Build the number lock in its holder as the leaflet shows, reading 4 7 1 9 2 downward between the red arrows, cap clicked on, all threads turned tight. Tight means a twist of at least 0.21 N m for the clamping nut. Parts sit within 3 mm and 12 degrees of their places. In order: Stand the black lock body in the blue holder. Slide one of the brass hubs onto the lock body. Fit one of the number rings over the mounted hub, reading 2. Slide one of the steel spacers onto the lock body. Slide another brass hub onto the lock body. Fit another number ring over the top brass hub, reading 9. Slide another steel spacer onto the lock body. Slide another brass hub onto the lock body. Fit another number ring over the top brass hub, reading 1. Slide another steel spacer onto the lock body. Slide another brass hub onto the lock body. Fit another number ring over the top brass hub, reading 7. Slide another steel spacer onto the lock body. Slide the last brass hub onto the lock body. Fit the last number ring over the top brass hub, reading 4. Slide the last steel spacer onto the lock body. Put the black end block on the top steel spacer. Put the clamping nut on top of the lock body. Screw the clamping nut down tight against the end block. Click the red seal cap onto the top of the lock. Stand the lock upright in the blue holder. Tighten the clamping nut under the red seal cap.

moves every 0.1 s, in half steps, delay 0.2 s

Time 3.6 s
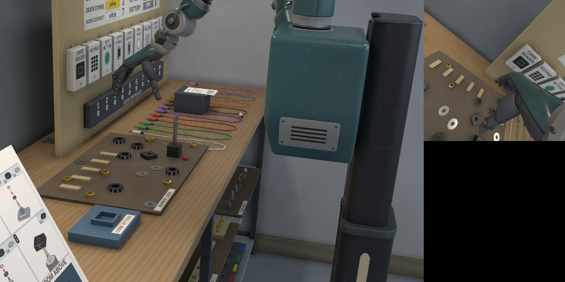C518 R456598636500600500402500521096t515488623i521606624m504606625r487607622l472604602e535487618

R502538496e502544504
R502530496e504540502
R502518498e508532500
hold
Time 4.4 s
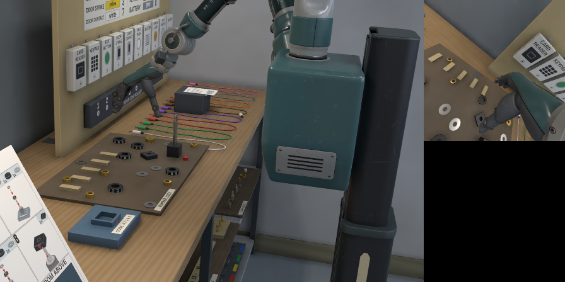C518 R456608636500600500402500521096t515488623i521606624m504606625r487607622l472604602e535499617

Rm500497500
Ri498500500m500480498r500487501l500497502
Ri496500500m501453483r500460494l502476507
Ri495500500m502445459r502440468l506444494
Rm502463455r503451451l507440465
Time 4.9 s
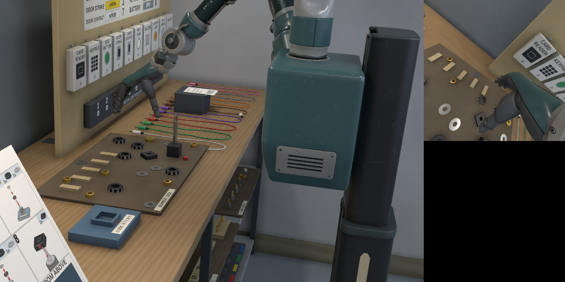C518 R456609636500600500402500521096t515488623i521606624m504599625r487603622l472604603e535499618

Ri498500500m501486469r503478455l504465454
Rl501493468
Rl500501487
Rr500500497l501500495
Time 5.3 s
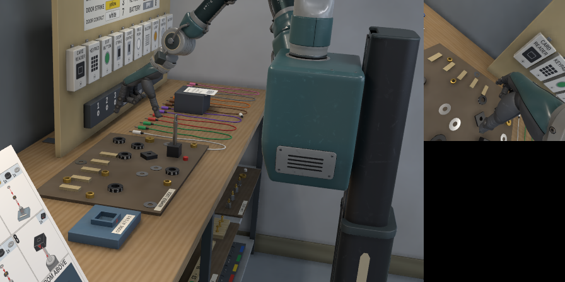C518 R456609636500600500402500521071t515488623i516604624m506544578r490540575l479537574e535499618

R500498498l501500497
R500492502500502504500
R502484506500502510500
R502476512500504514500
